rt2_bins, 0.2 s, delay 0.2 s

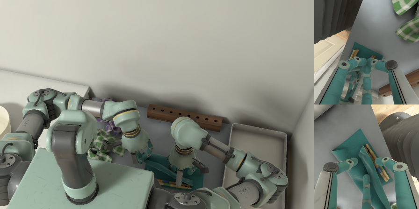R 369 -167 45, -5 0 -100, -51 86 3, 49, tips 0 -33 147, 28 16 147, -28 16 147. L 375 -25 88, 0 -19 -98, 49 86 -17, 0, tips 0 9 143, 8 -3 143, -6 -2 143. Camera -302 -239 1205, 63 15 -76, 24 -97 0

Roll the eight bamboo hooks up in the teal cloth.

0 128 129 124 128 129 128 167 128 128 128 128 128 128 128 128 128 128 128 128 128 128 128 226 128 128 128 128 128 128 128 128 128
